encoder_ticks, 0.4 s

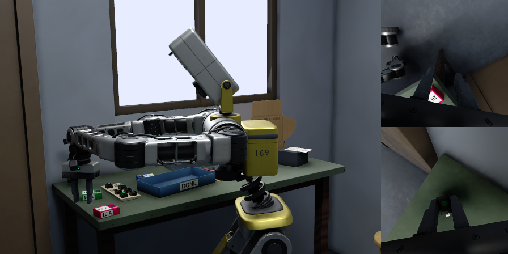R joints 83 36 -87 35 -99 62 15, 670 -426 40, 40 -10 -91, -24 -97 1, 23. L joints 92 21 -89 76 -88 92 -51, 518 88 101, 0 0 -100, 96 -26 0, 36. Torso joints 333. Base. Camera 213 1512 557, -3 -99 -16, -100 4 -3
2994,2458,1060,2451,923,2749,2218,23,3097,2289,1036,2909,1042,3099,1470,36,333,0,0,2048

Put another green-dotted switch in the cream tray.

3049,2531,1064,2601,961,2889,2015,15,3097,2289,1036,2908,1042,3099,1469,36,333,0,0,2048
